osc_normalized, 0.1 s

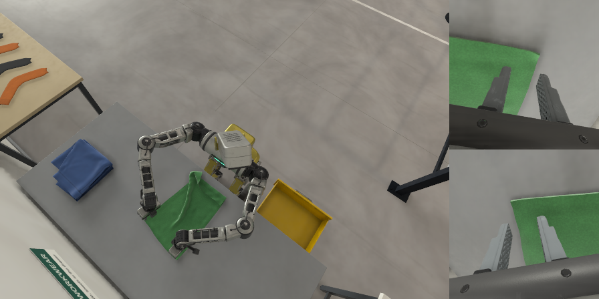R 566 -134 865, 31 -5 -95, -94 14 -31, 34. L 602 115 863, 31 0 -95, 95 -2 31, 34. Base. Camera 530 267 2217, -37 -21 -91, -61 79 6

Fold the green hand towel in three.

[0.000, 0.000, 0.000, 0.000, 0.000, 0.000, 0.38, 0.000, 0.000, 0.000, 0.000, 0.000, 0.000, 0.37, 0.060, 0.000, 0.000]
